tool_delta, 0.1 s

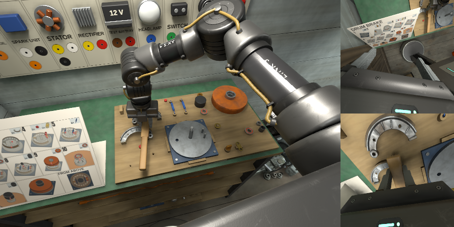R -101 552 399, -1 100 0, 100 1 4, 29. L -426 132 123, 9 97 20, 96 -4 -26, 110. Base. Head -18 50. Camera 628, 0 77 64, 100 0 0

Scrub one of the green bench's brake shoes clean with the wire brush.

R506488502499499500471 L500498500 B500500500
